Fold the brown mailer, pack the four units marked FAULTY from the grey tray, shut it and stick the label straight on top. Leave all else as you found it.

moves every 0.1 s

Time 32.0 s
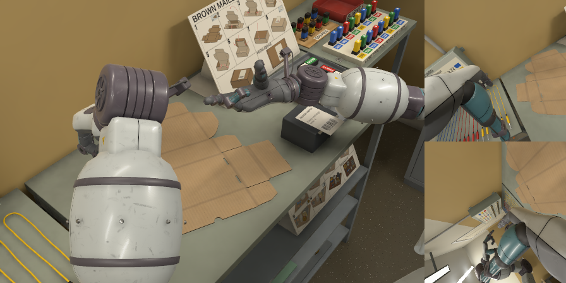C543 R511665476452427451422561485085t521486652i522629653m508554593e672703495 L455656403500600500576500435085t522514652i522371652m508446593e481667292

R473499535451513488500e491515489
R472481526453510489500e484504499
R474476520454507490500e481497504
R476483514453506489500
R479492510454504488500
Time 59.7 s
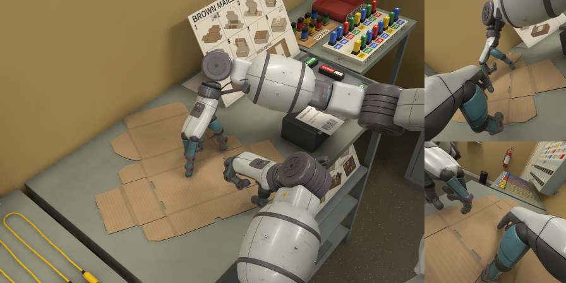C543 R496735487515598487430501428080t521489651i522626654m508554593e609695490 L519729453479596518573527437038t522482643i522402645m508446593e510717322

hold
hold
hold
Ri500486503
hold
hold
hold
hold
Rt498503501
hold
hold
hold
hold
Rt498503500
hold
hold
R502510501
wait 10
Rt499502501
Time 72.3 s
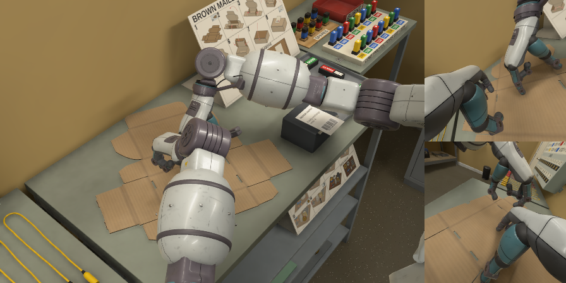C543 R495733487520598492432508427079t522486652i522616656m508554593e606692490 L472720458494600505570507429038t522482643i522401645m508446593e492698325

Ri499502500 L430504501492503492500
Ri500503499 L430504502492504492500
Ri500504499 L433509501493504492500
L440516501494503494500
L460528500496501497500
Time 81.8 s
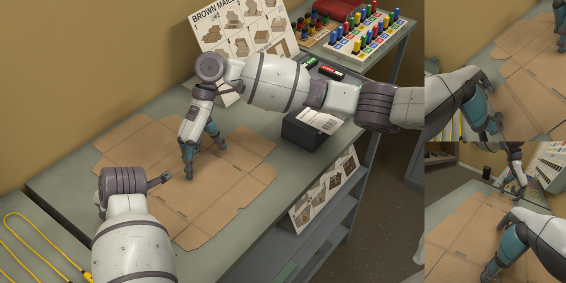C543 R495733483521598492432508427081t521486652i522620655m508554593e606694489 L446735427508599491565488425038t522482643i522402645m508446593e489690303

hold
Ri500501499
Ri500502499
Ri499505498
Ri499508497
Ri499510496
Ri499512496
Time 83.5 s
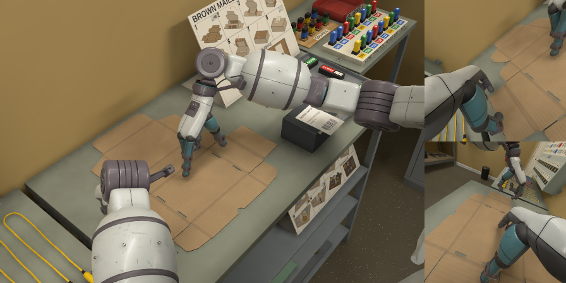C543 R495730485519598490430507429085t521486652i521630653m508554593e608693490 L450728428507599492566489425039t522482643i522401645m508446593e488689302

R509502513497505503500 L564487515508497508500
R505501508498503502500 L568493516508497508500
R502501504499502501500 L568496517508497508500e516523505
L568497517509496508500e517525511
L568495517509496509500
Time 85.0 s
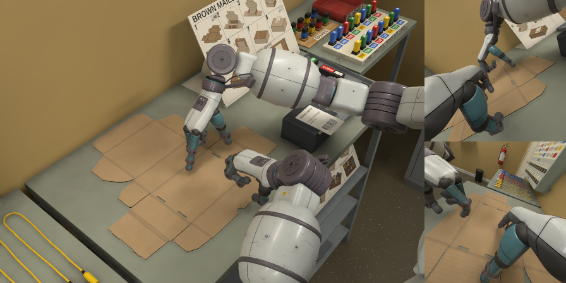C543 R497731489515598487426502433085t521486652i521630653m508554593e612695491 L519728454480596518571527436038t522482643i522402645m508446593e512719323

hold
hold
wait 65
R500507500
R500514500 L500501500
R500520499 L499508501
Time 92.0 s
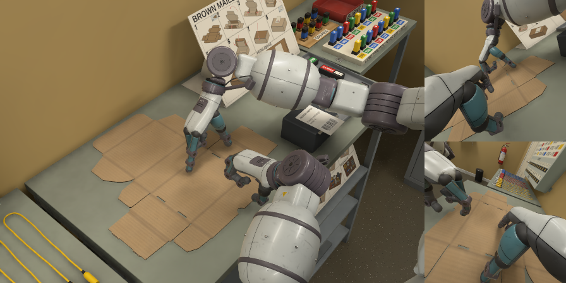C543 R498734489515598486426502433085t521486652i521630653m508554593e613696491 L519728454480596518571527436038t522482643i522402645m508446593e512718323

R500519500 L498514502
R500518500 L498517501
R500521500 L498515501
R500522500 L495510504
Ri499500500 L493506507
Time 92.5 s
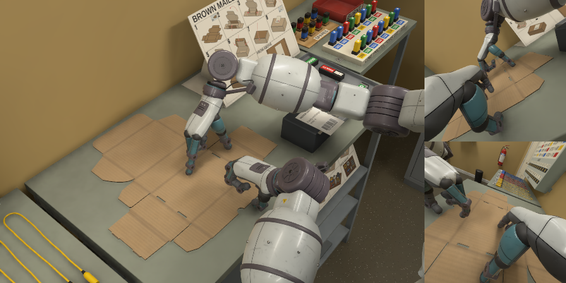C543 R497735489513598486426500433086t522485652i522629653m508554593e612697490 L519733454480596518571527436037t522482643i522402645m508446593e514720321

L490505509
R500522500500500497500 L490505508e496498503
Rt499502501
Lt501501501
Rt498503501 L494505504t501500501
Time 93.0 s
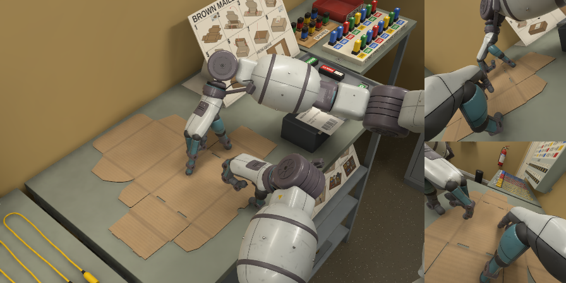C543 R497735488513598485426500433086t522485651i522629653m508554593e612697490 L518733456480596518572526435039t522483643i522402645m508446593e512719323

R501521500
hold
Rt498503501 L496502503503500503500
L497495502506500507500t501499500
L498492502507500508500t501498500
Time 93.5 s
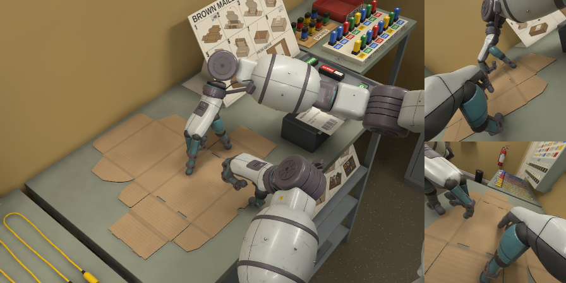C543 R497735488513598485426500433086t522485652i522629653m508554593e612697490 L518732456477595520571530436040t522484644i522402645m508446593e513719322

Rt498504501 L498493502
Lt501496499
Rt497504501i499501499
Lt500496498
Rt497505501 L496500503502500501500t500495498
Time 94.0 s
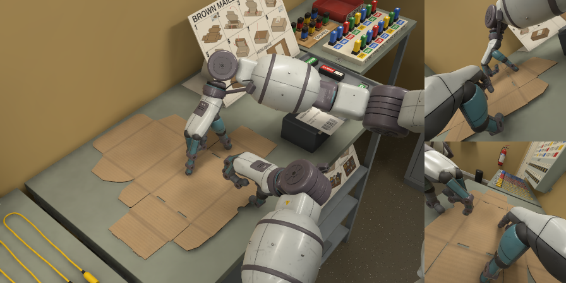C543 R497735488513598486426500433087t522485652i522630652m508554593e612697490 L518730456473593524569536437040t523484645i522402645m508446593e513720320

L497494503506499506500
L497488503510499510500t500495498e502501491
Ri499498500 L497484504511500512500t500494497e500500490
Rt497506502i499496501 L494484505510500511500e499499492
Ri500493502 L491486507509500510500
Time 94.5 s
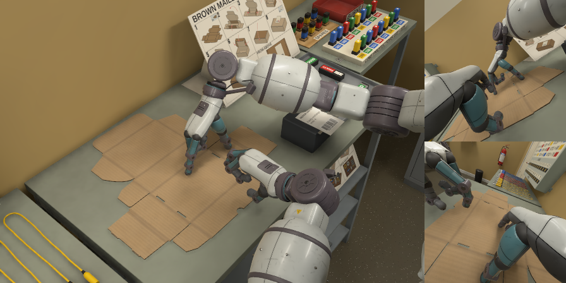C543 R497735488513598486426500433088t522485651i521631651m508554593e612697490 L517724456460585535563553444035t522479642i522402645m508446593e514720317

Ri500490504 L491486508508500508500t500502501
Rt497507502i500488504 L489486510507500507500
L486486513505500506500t500503501
Ri500489503 L482489516504500505500e493495508
Rt497508502i500489502 L480492519504500504500e493495509
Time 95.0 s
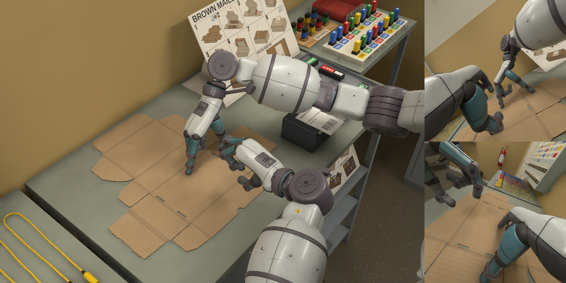C543 R497735488513598485426500433087t522484651i522629653m508554593e612697490 L511716461450575544556566450038t522482643i522402645m508446593e513719318

Ri500488502 L480500518505497506500e500500509
Rt496509502i500487503 L483505515507495507500e507506509
Ri500485504 L489506509505496506500
Rt496511503i500483505 L495504505
Ri500483504
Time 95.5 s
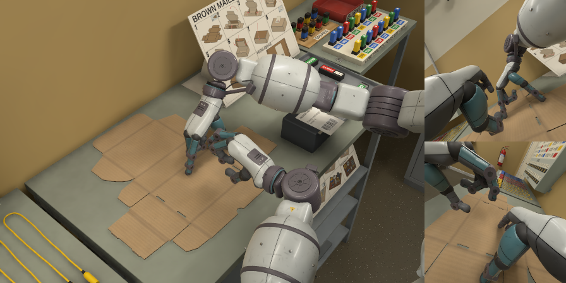C543 R497735488513598485426500433087t522484651i522628653m508554593e612697490 L505715467442567547552575458038t522482643i522402645m508446593e514720322

Rt496511503
Rt496512503
hold
Rt496513503
L497504503
L496505504
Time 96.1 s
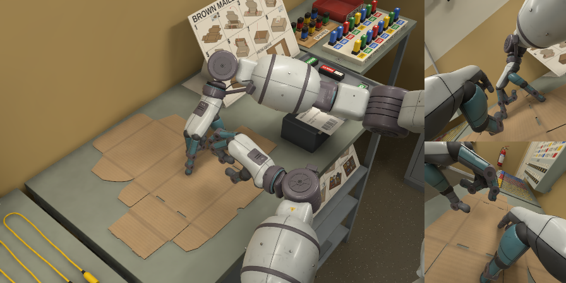C543 R497735488513598485426500433087t521484651i521628653m508554593e612697490 L505715467442567547552575458038t522482643i522402645m508446593e514720322

Rt497514504i501484504
hold
Rt497515504
hold
Rt496515504
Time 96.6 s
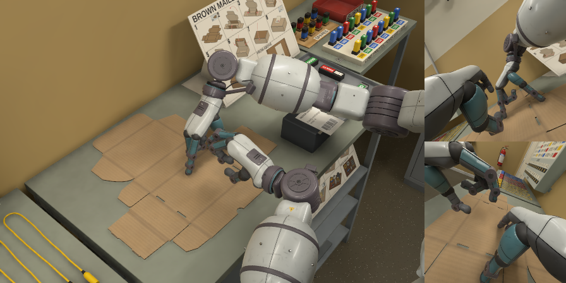C543 R497735488513598485426500433086t522485652i522629653m508554593e612697490 L504716467442567547552575458038t522482643i522402645m508446593e514720322

hold
Ri500483504
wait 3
Rt496515504
hold
hold
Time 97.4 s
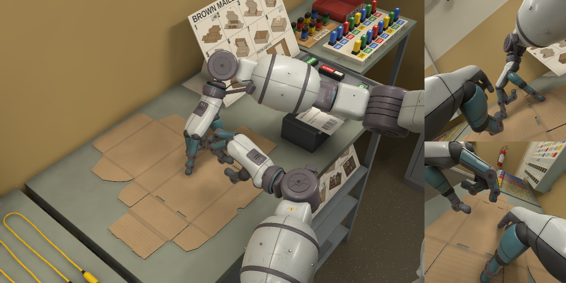C543 R497735488513598485426500433086t522486652i522629653m508554593e612697490 L504716467442567547552575458038t522482643i522402645m508446593e514720322

hold
hold
Rt496516504i500483504
hold
hold
hold
hold
Rt495516504
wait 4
Rt496517503
hold
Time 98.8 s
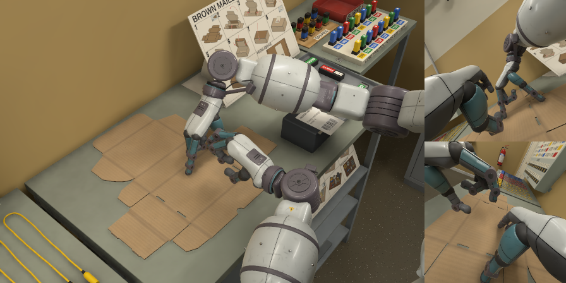C543 R497735488513598485426500433086t521485652i522629653m508554593e612697490 L504716467442567547552575458038t522482643i522402645m508446593e514720322

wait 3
Rt496518504i499483504
hold
hold
Ri500483504
Rt496518504
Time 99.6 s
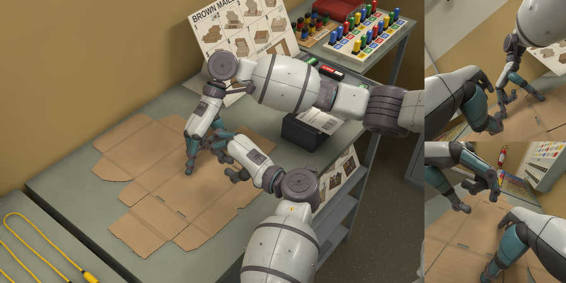C543 R497735488513598486426500433086t521486652i521629653m508554593e612697490 L504716467442567547552575458038t522482643i522402645m508446593e514720322

hold
Rt497519504
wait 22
Rt497518504
hold
Rt497517504
hold
hold
hold
hold
hold
Rt496516504
hold
Rt496515503
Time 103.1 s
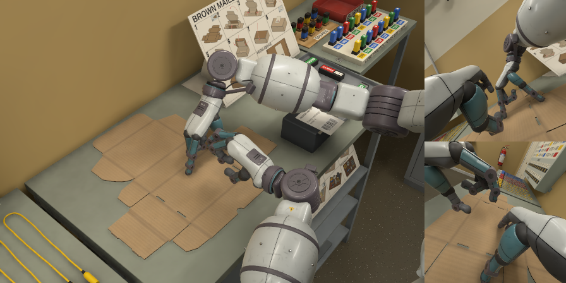C543 R497735488513598485426500433085t522487652i522629653m508554593e612697490 L504716467442567547552575458038t522482643i522402645m508446593e514720322

hold
hold
Rt497515503i501483504
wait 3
Rt497516504
hold
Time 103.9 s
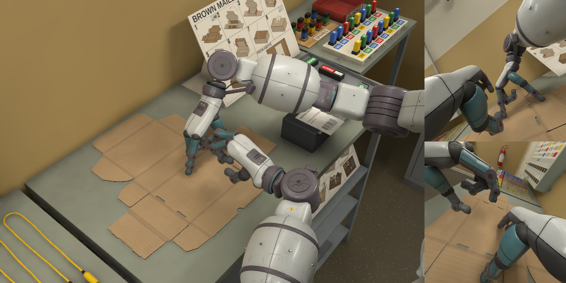C543 R497735488513598486426500433086t521485652i522629653m508554593e612697490 L504716467442567547552575458038t522482643i522402645m508446593e514720322

hold
Ri500484504
hold
Rt496516503
hold
hold
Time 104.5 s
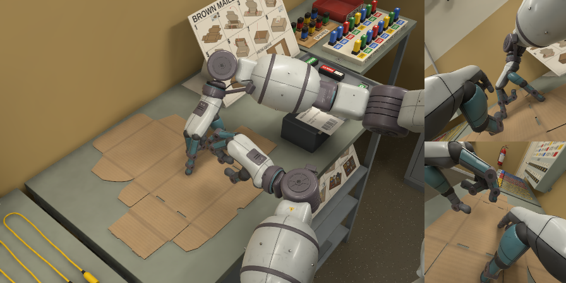C543 R497735488513598486426501433085t521486652i522629653m508554593e612697490 L504716467442567547552575458038t522482643i522402645m508446593e514720322

hold
Ri500483504
hold
Rt497516503
Rt497515503
hold
Rt497515503i499483503
Rt497514503
hold
Ri500483504
hold
Rt497514503
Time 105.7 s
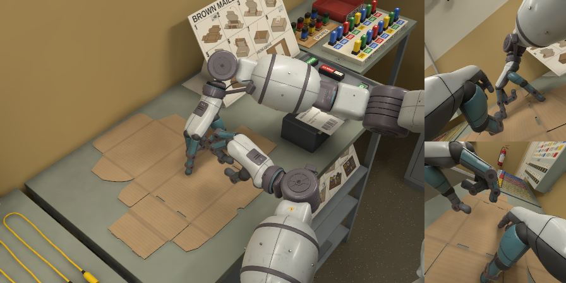C543 R497735488513598486426500433086t521485651i521628653m508554593e612697490 L504716467442567547552575458038t522482643i522402645m508446593e514720322

hold
hold
Rt497513503
hold
hold
hold
Rt497513503
Rt497512503
hold
hold
R502522501
hold
hold
hold
Ri501484504
Rt497511502
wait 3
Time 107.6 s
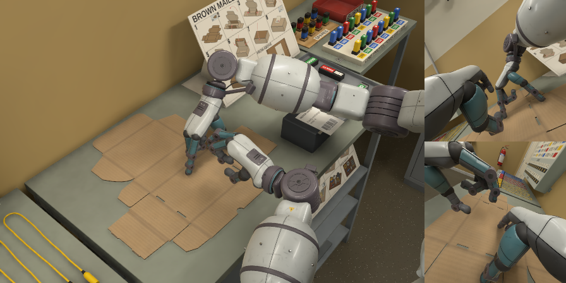C543 R497735488513598486426500433086t521485651i522628653m508554593e612697490 L504716467442567547552575458038t522482643i522402645m508446593e514720322

Rt496511502
hold
Rt496510502
hold
Ri500484504
Rt496509502
hold
Rt496509501
Rt496509501
Rt496508501
hold
Ri499484503
hold
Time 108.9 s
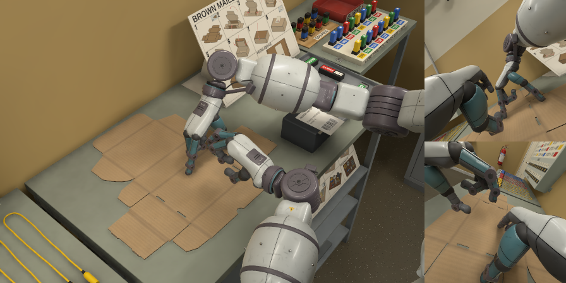C543 R497735488513598486426500433086t521485651i522628653m508554593e612697490 L504716467442567547552575458038t522482643i522402645m508446593e514720322

hold
hold
hold
hold
hold
hold
hold
hold
Ri500483504
hold
hold
hold
hold
hold
hold
Rt497507501
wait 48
L501505499497500496500
L506508495494501493500
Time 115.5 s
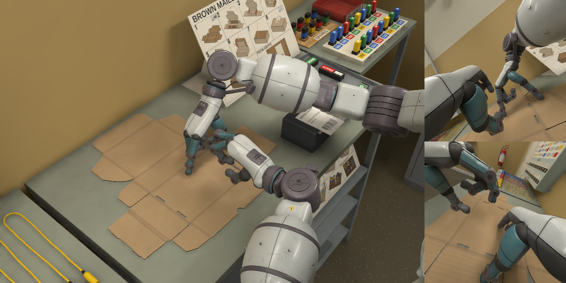C543 R497735488513598486426500433086t522485651i522629653m508554593e612697490 L505717466444569545554572456038t522482643i522402645m508446593e514720322

L511512490490501488500
Ri499483504 L514515487487502485500e497498499
L516516486486502484500e496497501
L516516486485502484500e496497502
L516516486485502483500e499499504
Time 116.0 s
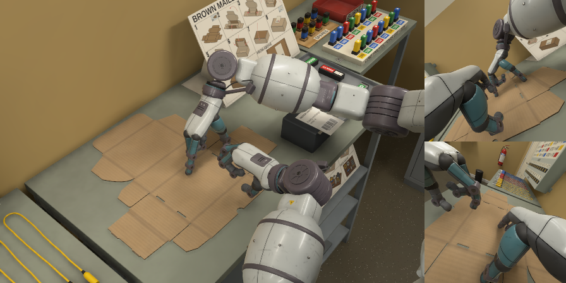C543 R497735488513598486426500433086t522485651i521629653m508554593e612697490 L515724458465589530567546442038t522482643i522402645m508446593e513720321

L514516488486502484500e499499504
L509519492490501488500e501501502
L504522497493501492500
L499522501
L496518503
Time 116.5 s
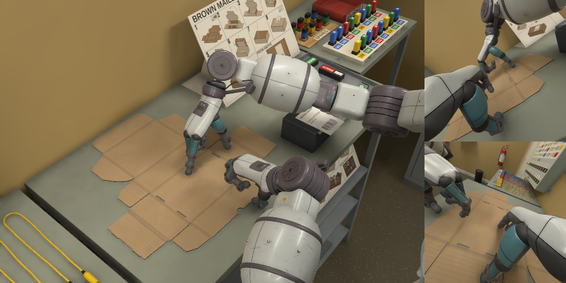C543 R497735488513598486426500433086t522485651i521629653m508554593e612697490 L519733455479596519571528435038t522482643i522402645m508446593e514720322

Ri500483504 L494512505
L492507507
L490506509t500501501
L490506508t500501502
L492506506
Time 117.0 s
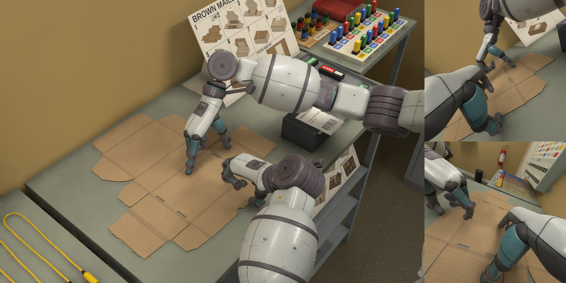C543 R497735488513598486426501433086t521485651i521629653m508554593e612697490 L518733456480596518571527435040t522484643i522402645m508446593e514720323

Lt501499501
Ri501483504 L494508504
hold
Lt501497500
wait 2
Lt501497499
hold
Lt501496499
Ri502483504
hold
Lt501496499
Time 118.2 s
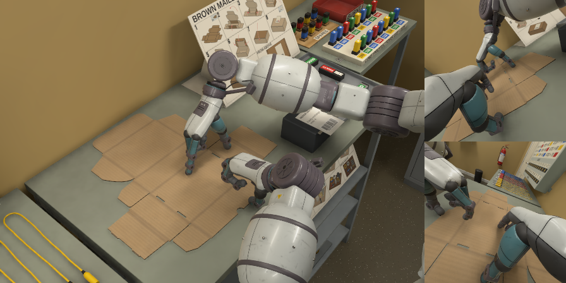C543 R497735488513598486425500433086t521485651i522629653m508554593e612697490 L518733456481597518571526435039t522483644i522402645m508446593e513720323

hold
hold
L495502504506499506500e501500492
L496497502511499511500t501496498e503502485
L498494501514500515500t501495498e506504479
Ri500484504 L499493500515500516500e508506479
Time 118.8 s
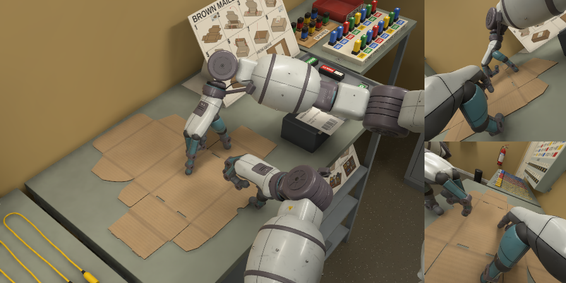C543 R497735488513598486425500433086t521485651i522629653m508554593e612697490 L518731456468590529567543439041t523485644i522402645m508446593e515721319

L500493500515500517500t500493497e509506480
L500495500515500516500t500492497e510506481
L499494502514500515500t500492497e509505484
L497493503512500513500t500492497
L494491506508500509500t500492497
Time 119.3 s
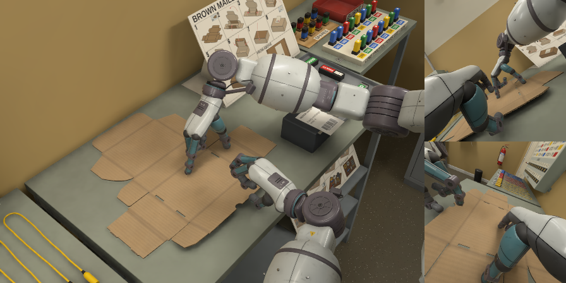C543 R497735489513598486425501433086t520485651i520628653m508554593e612697490 L519725455449573546554568451038t522483643i522402645m508446593e519723310

L492491508
L490493508
Ri503484504 L491499507
Lt501497499
Lt501498500
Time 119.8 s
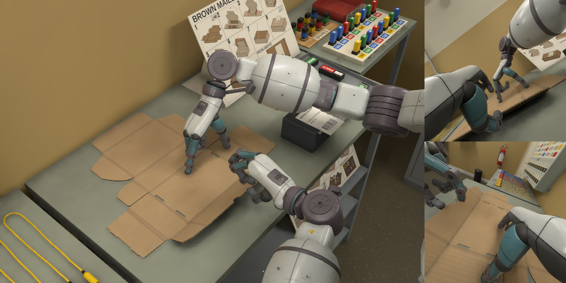C543 R497735489513598486425500434086t520485651i521628653m508554593e612697490 L518722456448571547553570452035t522479641i522402645m508446593e519723311

Lt501499501
Lt501499501
Lt501498501
Ri503484504 Lt501497501
Lt501497501
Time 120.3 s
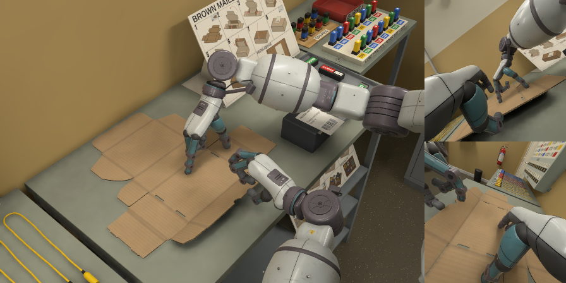C543 R497735489513598486425500434086t520485651i521628653m508554593e612697490 L518722456448571547553570452038t522483643i522402645m508446593e519723311

hold
hold
hold
hold
Lt501495500
hold
hold
Ri503484504
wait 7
Lt501495499
hold
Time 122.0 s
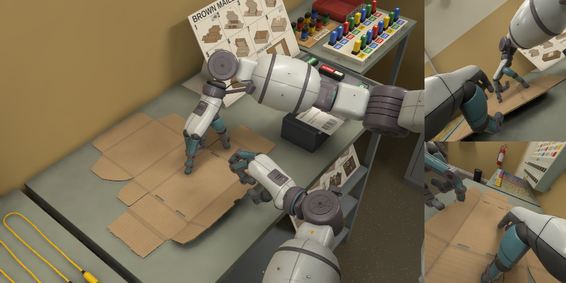C543 R497735489513598486425500434086t520485651i522628653m508554593e612697490 L518722456448571547553570452038t522482643i522402645m508446593e519723311

hold
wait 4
Lt501497500
hold
hold
hold
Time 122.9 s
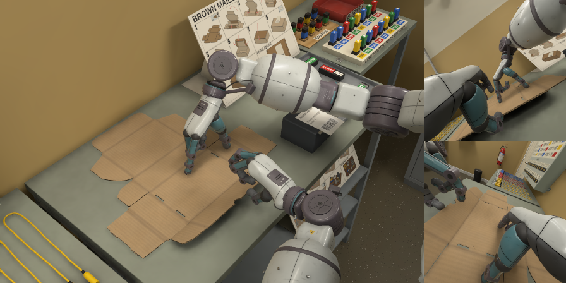C543 R497735489513598486425500434086t520485651i522628653m508554593e612697490 L518722456448571547553570452038t522482643i522402645m508446593e519723311

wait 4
Lt501497500
hold
hold
Ri503484504
hold
hold
L490497509500500499500
L485490513498500498500
L480486518498500498500e487492517
L478488520499499499500e487491518
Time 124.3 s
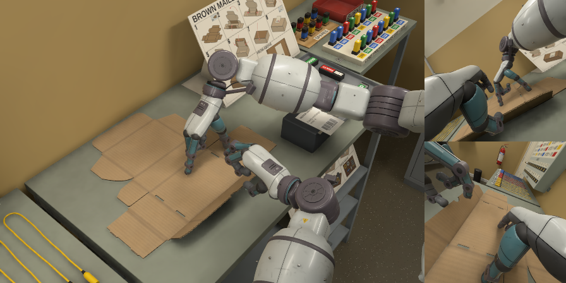C543 R497735489513598486425501434086t519485651i522628653m508554593e612697490 L515717459451575545555567450038t522482643i522402645m508446593e516721314

L476493522
L475497523502499502500
L476503521505497506500t502499501
L479506517507495508500
L487507511506496507500t501499501
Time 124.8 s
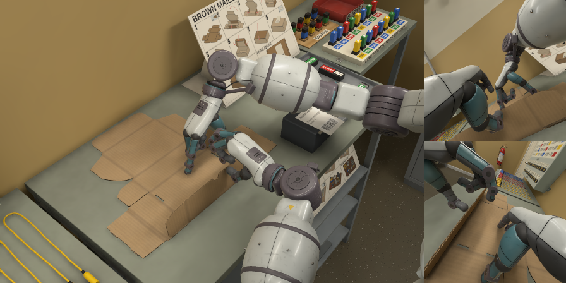C543 R496735489513598486425500434086t520485651i522628653m508554593e612697490 L505715467444569546553572456035t524479643i522402645m508446593e515721321

Lt500501501
Lt500502501
L497503502t500503501
Lt499504501
hold
Ri502484504 Lt499505500
hold
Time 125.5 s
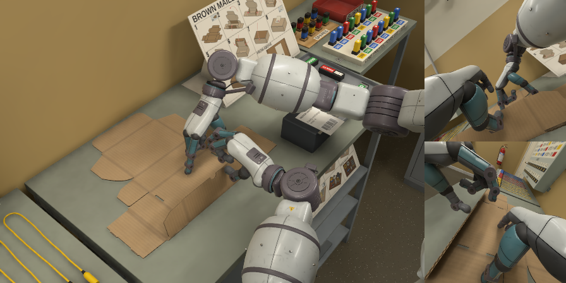C543 R496735489513598486425500434086t520485651i522628653m508554593e612697490 L505715467442567547552574458035t523479643i522402645m508446593e516721322

Lt499506500
hold
Lt499505501
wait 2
Lt499500500
Lt499499500
Ri502484504
Lt500498500
Lt500498500
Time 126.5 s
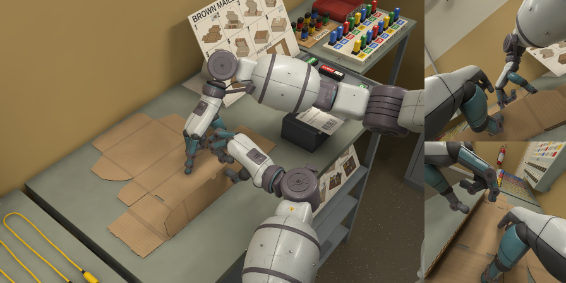C543 R497735489513598486425501434086t520485651i522628653m508554593e612697490 L505716467442567547552574458041t522485644i522402645m508446593e516722322

Lt500497500
hold
Lt500497499
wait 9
Lt501498499
Ri501484504
hold
hold
Ri502484504 Lt500499500
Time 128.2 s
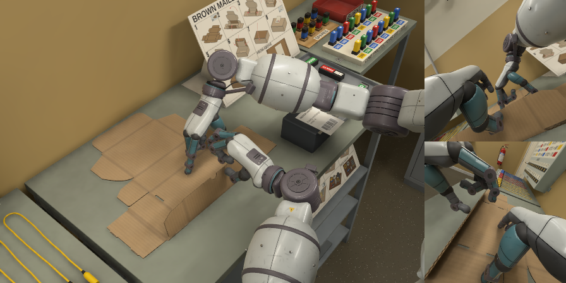C543 R497735489513598486425501434086t520485651i521628653m508554593e612697490 L505716467442567547552574458037t522482643i522402645m508446593e516722321

hold
hold
hold
Lt500499500
Lt500499500
Lt500500501
Lt500500501
Lt500501500
Lt500500499
hold
hold
Lt500500501
Ri503484504
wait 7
Ri502484504
hold
hold
hold
Lt500499500
hold
hold
hold
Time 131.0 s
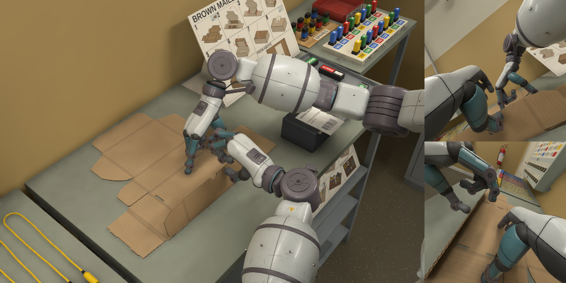C543 R497735489513598486425500434085t520485651i522628653m508554593e612697490 L505716467442567547552574458038t522482643i522402645m508446593e516722322

hold
hold
hold
hold
Lt499500500
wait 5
Lt500501500
hold
L496503503500499500500
L490505508502496502500e501501509
L484508514503493504500
L481512517504492506500
L483514516503492505500t500499500
